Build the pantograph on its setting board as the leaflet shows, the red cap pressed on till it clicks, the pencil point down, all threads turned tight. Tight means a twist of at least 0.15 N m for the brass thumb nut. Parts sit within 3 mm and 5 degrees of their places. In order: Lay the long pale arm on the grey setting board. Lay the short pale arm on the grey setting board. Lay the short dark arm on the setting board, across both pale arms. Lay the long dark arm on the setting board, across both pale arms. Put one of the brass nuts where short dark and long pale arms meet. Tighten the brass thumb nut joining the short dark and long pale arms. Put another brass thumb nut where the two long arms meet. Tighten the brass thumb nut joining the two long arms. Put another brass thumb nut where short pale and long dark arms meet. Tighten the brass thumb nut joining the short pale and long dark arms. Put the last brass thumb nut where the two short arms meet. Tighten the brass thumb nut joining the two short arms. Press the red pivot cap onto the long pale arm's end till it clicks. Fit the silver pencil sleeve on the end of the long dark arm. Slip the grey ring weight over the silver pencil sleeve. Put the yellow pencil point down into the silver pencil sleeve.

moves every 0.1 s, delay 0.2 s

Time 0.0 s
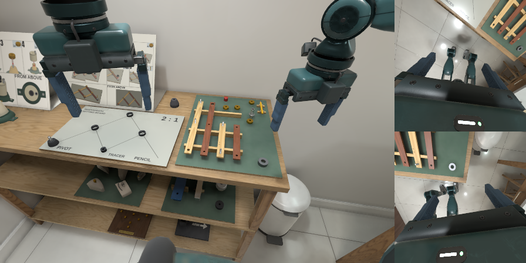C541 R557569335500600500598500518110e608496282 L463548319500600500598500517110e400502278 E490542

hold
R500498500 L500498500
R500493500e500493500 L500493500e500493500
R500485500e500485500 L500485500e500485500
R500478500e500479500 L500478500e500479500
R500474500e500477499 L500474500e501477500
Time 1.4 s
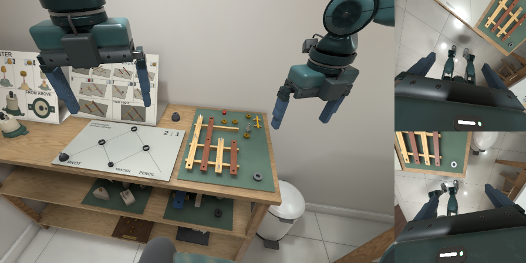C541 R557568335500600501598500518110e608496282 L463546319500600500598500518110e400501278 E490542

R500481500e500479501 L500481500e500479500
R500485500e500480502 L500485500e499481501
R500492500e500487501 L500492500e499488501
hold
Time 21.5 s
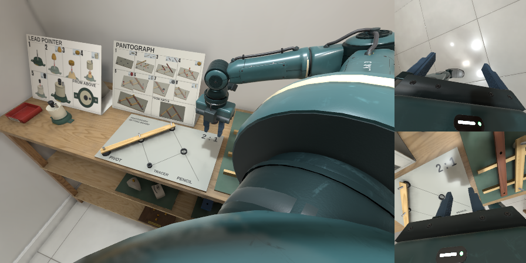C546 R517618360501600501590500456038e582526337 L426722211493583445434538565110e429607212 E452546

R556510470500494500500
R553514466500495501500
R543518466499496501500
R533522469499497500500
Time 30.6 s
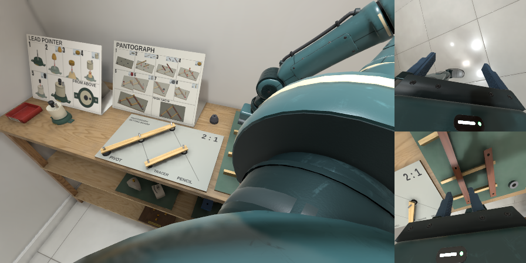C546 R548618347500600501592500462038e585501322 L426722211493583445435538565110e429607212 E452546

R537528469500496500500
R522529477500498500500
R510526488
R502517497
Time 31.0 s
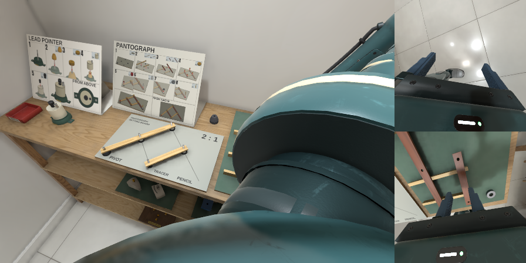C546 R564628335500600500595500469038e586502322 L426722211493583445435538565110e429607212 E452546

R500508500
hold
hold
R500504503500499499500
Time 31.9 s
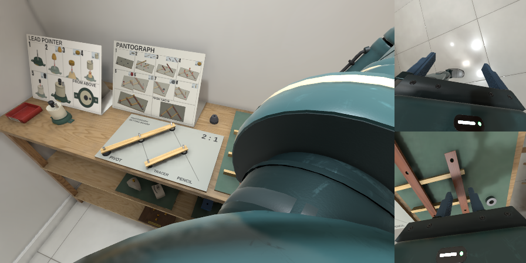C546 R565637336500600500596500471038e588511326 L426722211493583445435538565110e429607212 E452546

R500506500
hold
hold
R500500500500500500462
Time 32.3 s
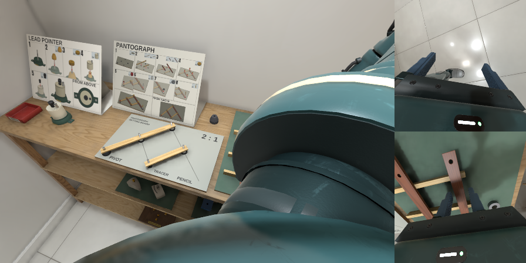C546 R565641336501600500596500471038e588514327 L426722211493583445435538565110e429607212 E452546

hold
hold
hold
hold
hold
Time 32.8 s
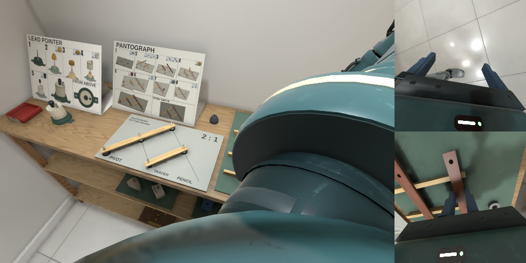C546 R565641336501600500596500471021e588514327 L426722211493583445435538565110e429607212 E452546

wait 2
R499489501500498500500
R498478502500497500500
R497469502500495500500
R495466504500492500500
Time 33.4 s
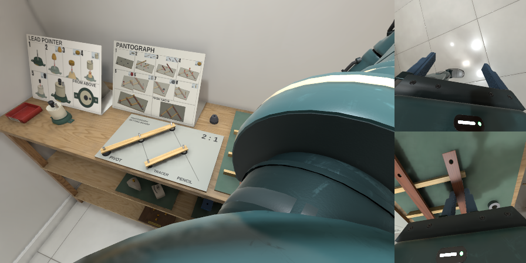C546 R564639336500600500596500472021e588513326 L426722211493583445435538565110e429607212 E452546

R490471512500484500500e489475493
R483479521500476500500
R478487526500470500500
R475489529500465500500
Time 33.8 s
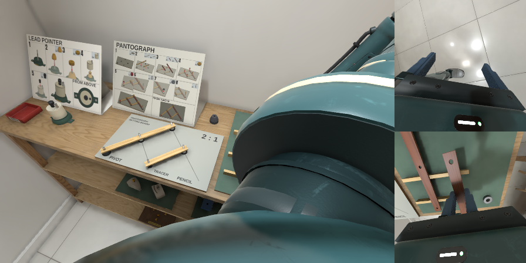C546 R561625340501600500599499489021e583500323 L426722212493583445435538565110e429607212 E452546

R472491528500463500500
R470491528500463500500
R469493526500463500500
R469494523500464501500
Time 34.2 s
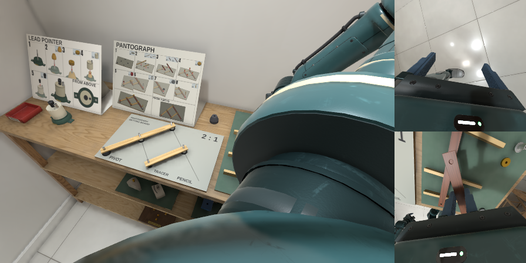C546 R552621350501600501595499531021e583502325 L426722211493583445435538565110e429607212 E452546

R467494522500463501500
R467495520500464500500
R465496518500463500500
R465497516501463500500
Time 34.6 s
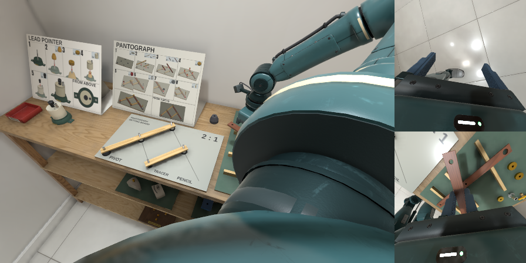C546 R537618361500600500562500579021e583513331 L426722211493583445435538565110e429607212 E452546

R463498514501463500500
R463499513500464500500
R462499511500464500500
R461499510500463500500
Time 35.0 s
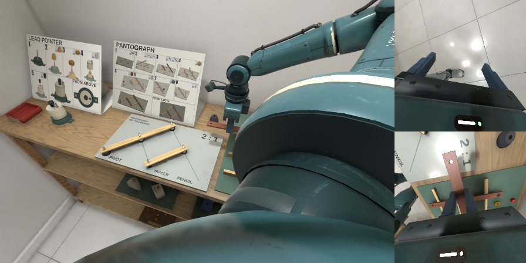C546 R524617366500600501520499598021e583524336 L426722211493583445435538565110e429607212 E452546

R461500507501464500500
R460500505501464500500e472554509
R458501503501463500500e465543510
R458502502500463500500
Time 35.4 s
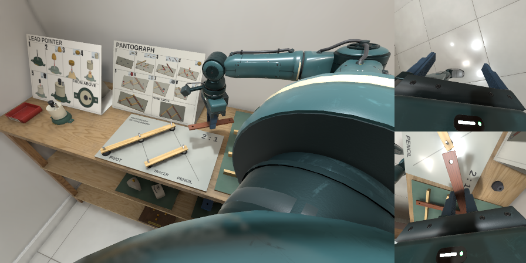C546 R506616370500600500463500593021e574555342 L426722211493583445435538565110e429607212 E452546

R457503499500463500500
R457503497501464500500
R456504495501464501500
R456505494500464501500
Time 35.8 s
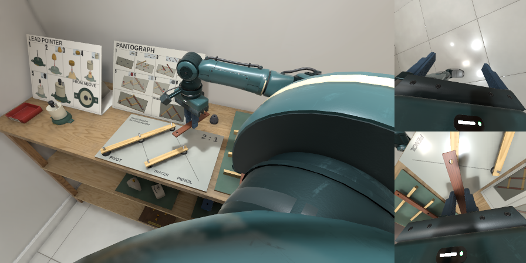C546 R489617371500600500421500562021e557568345 L426722211493583445434538565110e429607212 E452546

R455506491500463500500
R454506489501463500500
R452508486501464500500
R454510484500465500500
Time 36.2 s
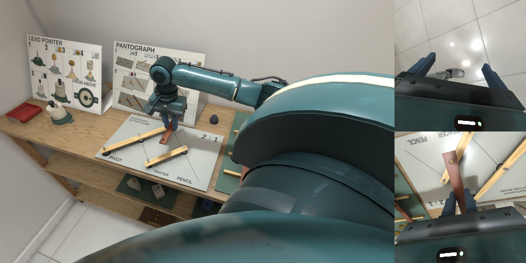C546 R473619368500600500402500521021e545572347 L426722211493583445435538565110e429607212 E452546

R458514484500468500500
R465517485500473501500
R479520490500483501500
R492519496
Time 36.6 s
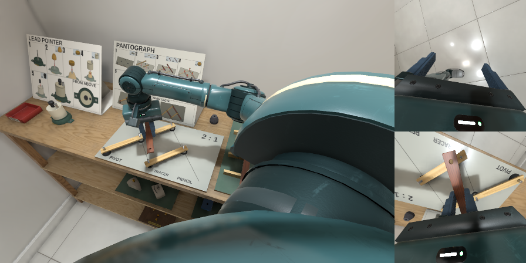C546 R452625361500600500406500466021e524575345 L426722211493583445435538565110e429607212 E452546

R499513500
R500505500500500500500
hold
hold
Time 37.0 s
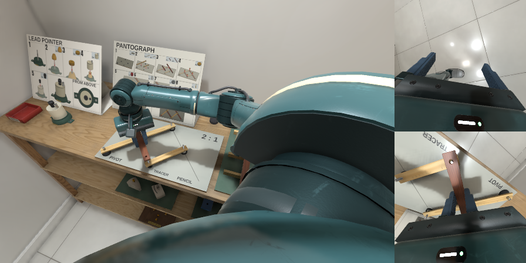C546 R448631359499600500410499457021e522577344 L426722211493583445435538565110e429607212 E452546

R501504502
R502508503500501500500
R502508502
R500503500500501500500
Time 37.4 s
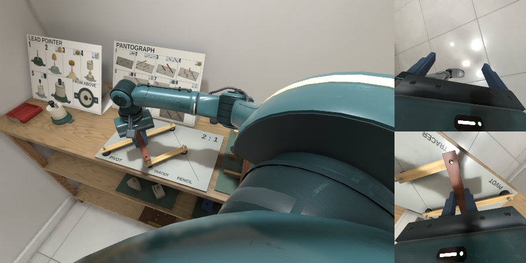C546 R449632359500600500410500457021e522577344 L426722211493583445435538565110e429608212 E452546

hold
hold
R500501501
R499503501
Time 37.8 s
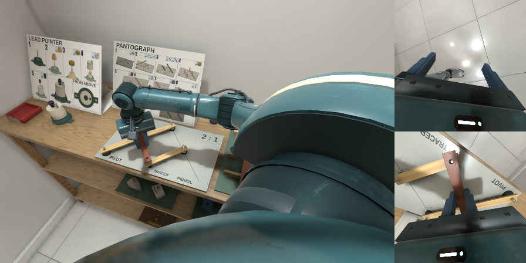C546 R449633360500600500409500458021e522578344 L426722211493583445435538565110e429608212 E452546

R499504500
R500504500
hold
hold
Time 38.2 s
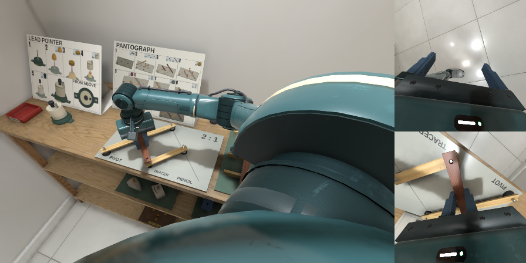C546 R448634360500600500409500458021e522578344 L426722212493583445435538565110e429607212 E452546

R500498500
R501493500
R500490500
R500490500
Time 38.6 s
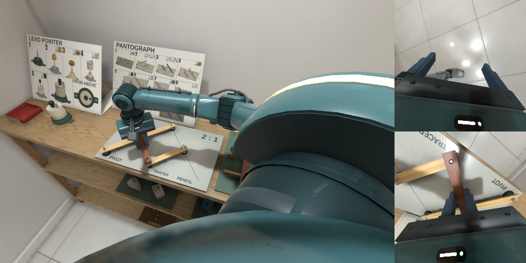C546 R449633360500600500409500458021e522578344 L426722211493583445435538565110e429607212 E452546

R500494500
hold
hold
R500505500500501500500
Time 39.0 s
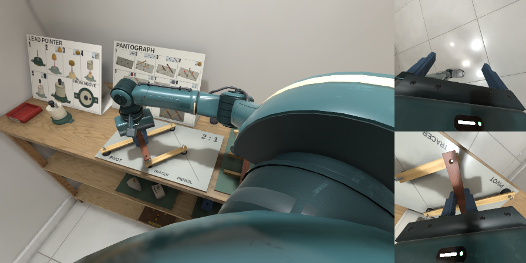C546 R449631360500600500409500458021e522577344 L426722211493583445435538565110e429607212 E452546

R501509500
R501508499
hold
hold
hold
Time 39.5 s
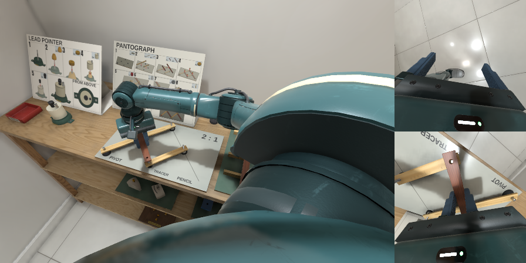C546 R449633360500600499409500459021e522578344 L426722211493583445435538565110e429607212 E452546

R499502500
R499504500500499500500
R499505500
R500504500
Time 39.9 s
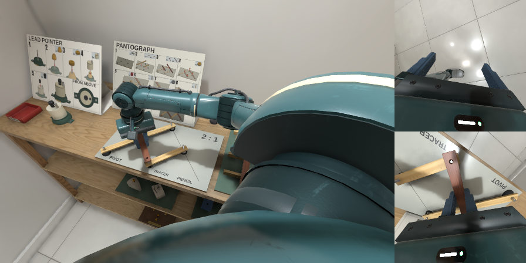C546 R449634360500600500409500458021e522578344 L426722211493583445435538565110e429607212 E452546

hold
R500501500
hold
hold
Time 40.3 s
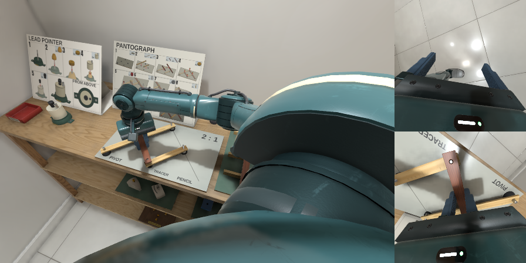C546 R449635360500600500409500458021e522578343 L426722211493583445435538565110e429607212 E452546

R500504500
R500508500
R500510500
R500509500
hold
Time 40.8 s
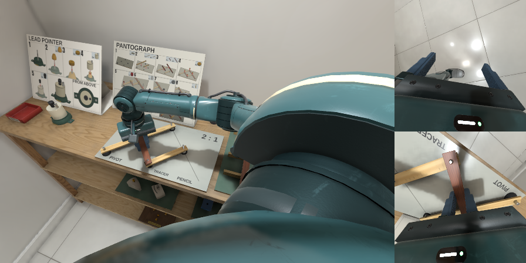C546 R449638360500600499409500458021e522579343 L426722211493583445435538565110e429607212 E452546

R500502500
hold
hold
R500500500499500500511
hold
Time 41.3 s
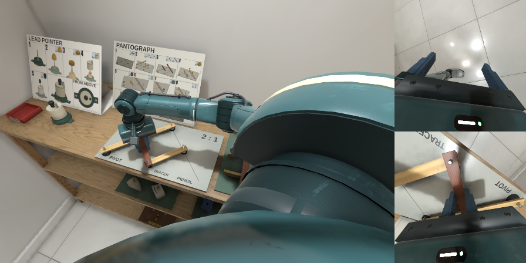C546 R449639360500600500409500458021e522580343 L426722211493583445435538565110e429608212 E452546

R500500500500500500500
hold
hold
hold
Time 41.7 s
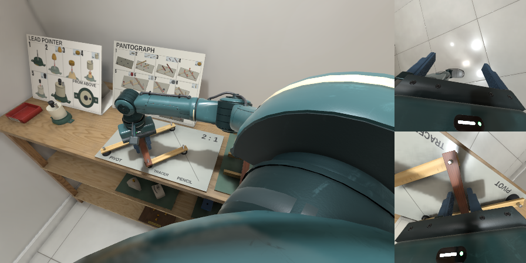C546 R449639360500600499409500458032e522580343 L426722211493583445435538565110e429607212 E452546

R500495500
R501485500
R502475500500501500500
R503469499
R510469498500503500506
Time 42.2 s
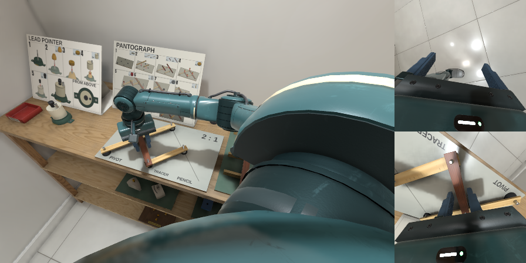C546 R449634360500600499409500458032e523578344 L426722211493583445435538565110e429608212 E452546

R523471498500507500500
R539477497499511500500
R552482496499514500500
R560487494499515499500
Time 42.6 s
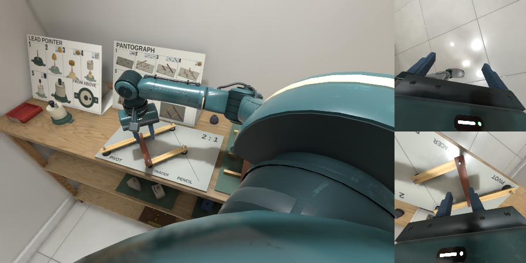C546 R455623359499600500406499465038e528575346 L426722211493583445435538565110e429607212 E452546

R563491492499515499500
R564495491499514499500
R564498490499513500500
R563501488499513500500
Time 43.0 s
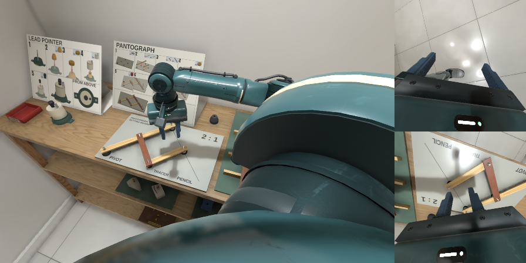C546 R483617357499600500401499487038e557567346 L426722211493583445435538565110e429607212 E452546

R563503487500512500500
R563506486500512499500
R562508485499512499500
R561511484499512500500e517424478
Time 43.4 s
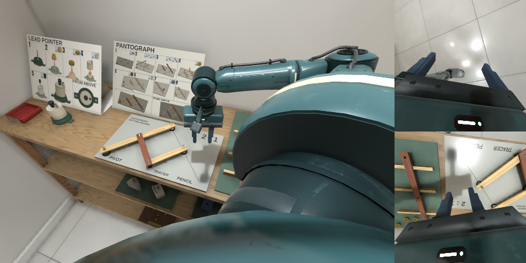C546 R508619352499600500400499504038e580541340 L426722211493583445434538565110e429608212 E452546

R559513484500512500500e507441479
R553517484500512500500e504459483
R544521485500512500500
R530523490500510500500
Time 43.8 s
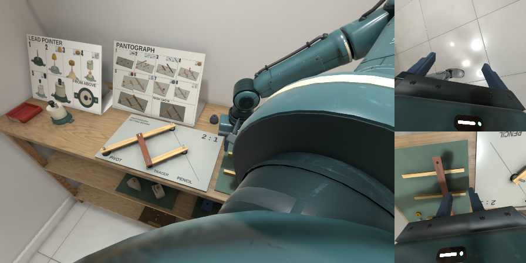C546 R530623346500600500402500519038e584519333 L426722212493583445435538565110e429607212 E452546

R515521495500506500500
R504515499
R500508500
R500502500500500499500
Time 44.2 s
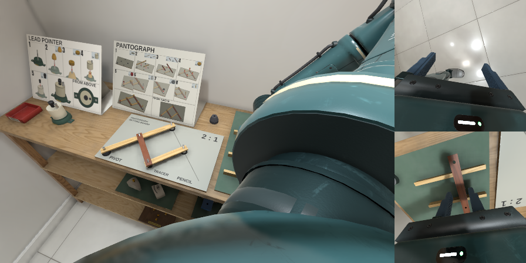C546 R541632342499600500405499530038e584516332 L426722211493583445435538565110e429607212 E452546

hold
hold
R499508502
R499516504500499500500
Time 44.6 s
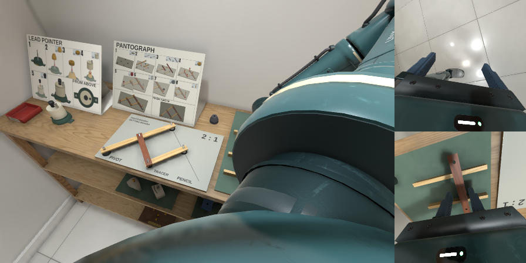C546 R541633342500600500405500530038e584517332 L426722211493583445435538565110e429607212 E452546

R500519503
R500517501
R500511500
hold
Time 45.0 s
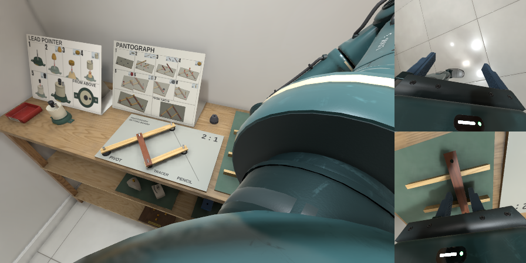C546 R541640343500600500404500530038e584523334 L426722211493583445435538565110e429607212 E452546

hold
R500499500500500499462
hold
R499500500500500500500
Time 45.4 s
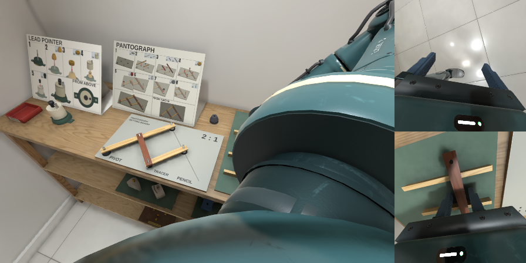C546 R541641343500600500404500530035e584524335 L426722211493583445435538565110e429607212 E452546

hold
hold
hold
hold
